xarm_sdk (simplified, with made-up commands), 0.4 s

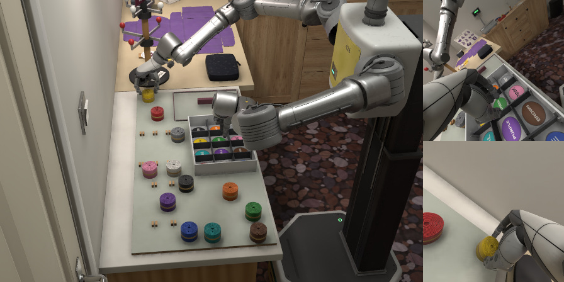R 776 -434 53, 0 0 -100, 100 2 0, 30, tips 13 16 134, 17 78 135, 7 47 76, -11 43 67. L 493 -84 91, 2 -4 -100, 6 100 -4, 19, tips 16 -33 134, 26 -68 135, 7 -68 136, -11 -44 70. Base. Camera 698 1384 1217, -8 -78 -62, -99 10 0
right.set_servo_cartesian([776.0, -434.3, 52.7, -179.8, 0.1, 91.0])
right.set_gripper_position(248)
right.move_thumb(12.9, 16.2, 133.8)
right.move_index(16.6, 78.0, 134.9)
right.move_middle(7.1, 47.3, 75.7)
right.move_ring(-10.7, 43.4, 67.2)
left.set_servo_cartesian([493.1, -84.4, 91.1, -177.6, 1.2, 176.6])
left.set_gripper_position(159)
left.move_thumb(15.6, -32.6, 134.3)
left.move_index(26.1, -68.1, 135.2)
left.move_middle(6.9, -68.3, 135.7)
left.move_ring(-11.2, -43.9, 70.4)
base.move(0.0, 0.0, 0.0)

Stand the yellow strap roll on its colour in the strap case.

right.set_servo_cartesian([776.1, -434.3, 52.8, -179.8, 0.1, 91.0])
right.set_gripper_position(126)
right.move_thumb(14.0, 34.4, 130.8)
right.move_index(18.3, 60.4, 131.1)
right.move_middle(7.1, 47.4, 70.9)
right.move_ring(-10.7, 44.4, 63.0)
left.set_servo_cartesian([492.6, -84.3, 92.5, -177.6, 1.2, 176.6])
left.set_gripper_position(163)
left.move_thumb(15.7, -32.6, 134.3)
left.move_index(26.2, -68.8, 135.3)
left.move_middle(6.9, -68.4, 135.7)
left.move_ring(-11.2, -44.0, 70.8)
